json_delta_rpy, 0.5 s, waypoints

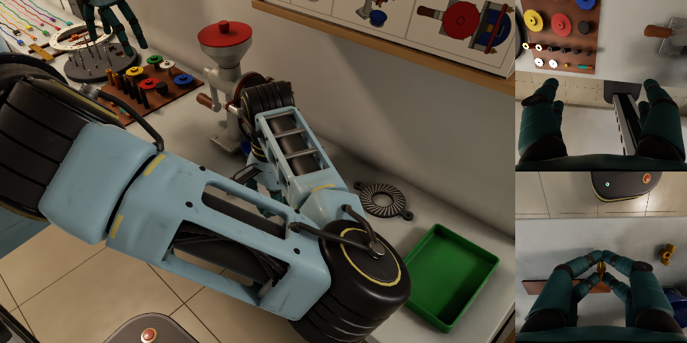R 369 -203 32, 0 2 -100, 11 99 2, 0, tips 19 -4 130, 19 7 130, -19 7 130, -19 -8 131. L 417 253 223, 0 0 -100, 0 -100 0, 112, tips 19 66 131, 19 -66 131, -19 -66 131, -19 66 131. Base. Camera -2 -539 595, 52 51 -69, 64 -76 -8

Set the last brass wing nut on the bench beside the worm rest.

{"right": {"position": {"x": -1.3, "y": -0.1, "z": -9.9}, "rotation": {"roll": -1.2, "pitch": 0.2, "yaw": 0.1}, "thumb": {"thumb_x": -0.6, "thumb_y": 8.7, "thumb_z": -3.8}, "index": {"index_x": 0.0, "index_y": -16.5, "index_z": -8.4}, "middle": {"middle_x": 0.0, "middle_y": -16.2, "middle_z": -8.5}, "ring": {"ring_x": 0.0, "ring_y": 17.1, "ring_z": -8.3}}, "left": {"position": {"x": -0.1, "y": 0.4, "z": -0.1}, "rotation": {"roll": 0.0, "pitch": -0.1, "yaw": 0.0}}, "base": {"forward": 0.0, "left": 0.1, "turn_left": 0.0}}
